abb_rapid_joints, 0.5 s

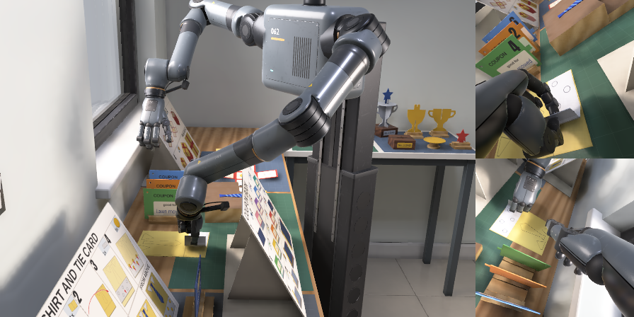R joints -3 102 -28 137 73 -39 5, 386 -309 253, -19 -18 -97, 70 66 -26, 0, tips 67 95 79, 27 81 104, 6 85 111, -16 79 106. L joints 54 24 -91 75 105 -39 -72, 421 -44 29, -2 -2 -100, 39 92 -2, 0, tips 17 -38 108, 24 -50 108, 6 -45 63, -14 -43 56. Torso joints 830. Base. Camera 1070 1074 717, -55 -77 -32, -82 58 1
T_ROB_R: MoveAbsJ [-2.7,102.3,-27.6,136.9,73.2,-38.7,5.3], vmax, fine, tool0;
T_ROB_R: g_MoveTo 0.0;
T_ROB_R: Set_thumb [67.4,94.8,79.1];
T_ROB_R: Set_index [27.2,80.7,104.3];
T_ROB_R: Set_middle [5.6,84.9,111.2];
T_ROB_R: Set_ring [-15.8,79.0,105.8];
T_ROB_L: MoveAbsJ [54.1,24.2,-90.9,74.8,105.4,-38.8,-71.9], vmax, fine, tool0;
T_ROB_L: g_MoveTo 0.0;
T_ROB_L: Set_thumb [17.2,-37.8,107.6];
T_ROB_L: Set_index [24.2,-49.6,108.3];
T_ROB_L: Set_middle [5.6,-45.0,63.0];
T_ROB_L: Set_ring [-13.6,-43.2,55.9];
Set_torso [829.5];
Set_base [0.0,0.0,0.0];

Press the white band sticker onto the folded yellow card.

T_ROB_R: MoveAbsJ [-2.6,102.1,-27.7,136.8,73.2,-38.8,5.2], vmax, fine, tool0;
T_ROB_R: Set_thumb [67.9,94.4,79.3];
T_ROB_R: Set_index [27.5,80.5,104.3];
T_ROB_R: Set_middle [5.6,85.4,111.2];
T_ROB_R: Set_ring [-15.5,79.5,105.3];
T_ROB_L: MoveAbsJ [57.2,21.5,-98.9,74.4,97.3,-33.2,-61.9], vmax, fine, tool0;
T_ROB_L: g_MoveTo 0.2;
T_ROB_L: Set_thumb [17.3,-35.1,107.6];
T_ROB_L: Set_index [24.2,-50.6,108.3];
T_ROB_L: Set_middle [5.6,-45.0,62.9];
T_ROB_L: Set_ring [-13.5,-43.2,55.8];
